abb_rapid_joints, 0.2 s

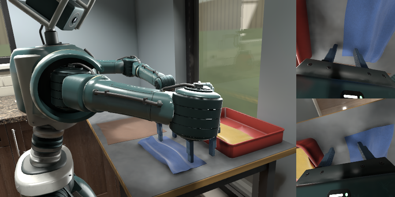R joints 82 57 -93 112 -97 83 -35, 415 -241 14, -1 0 -100, -100 -2 1, 73. L joints 85 6 -96 93 84 -83 0, 387 -58 14, 0 0 -100, -100 -2 0, 50. Torso joints 420. Base. Camera 10 -812 406, 36 89 -27, 92 -39 -6
T_ROB_R: MoveAbsJ [82.1,56.6,-93.2,112.2,-97.4,83.0,-34.8], vmax, fine, tool0;
T_ROB_R: g_MoveTo 72.7;
T_ROB_L: MoveAbsJ [84.6,5.6,-96.4,93.4,84.0,-83.5,-0.4], vmax, fine, tool0;
T_ROB_L: g_MoveTo 50.4;
Set_torso [419.8];
Set_base [0.0,0.0,0.0];

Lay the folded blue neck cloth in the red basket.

T_ROB_R: MoveAbsJ [82.0,56.6,-93.4,112.4,-98.1,82.7,-34.5], vmax, fine, tool0;
T_ROB_R: g_MoveTo 63.7;
T_ROB_L: MoveAbsJ [84.4,5.5,-96.8,93.3,83.5,-83.2,-0.3], vmax, fine, tool0;
T_ROB_L: g_MoveTo 50.5;
